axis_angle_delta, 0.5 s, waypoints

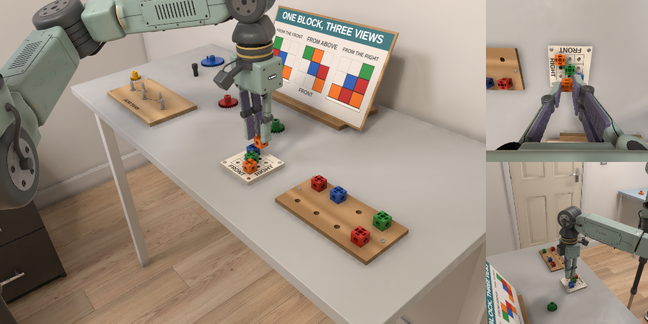R 663 95 77, 0 0 -100, -24 97 0, 19. Camera 370 -553 475, 30 78 -55, 91 -41 -8

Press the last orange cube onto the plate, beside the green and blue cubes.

position: -0.1 0.4 -0.7; rotation: 0.22 0.20 -0.95 0.4; gripper: 0.0
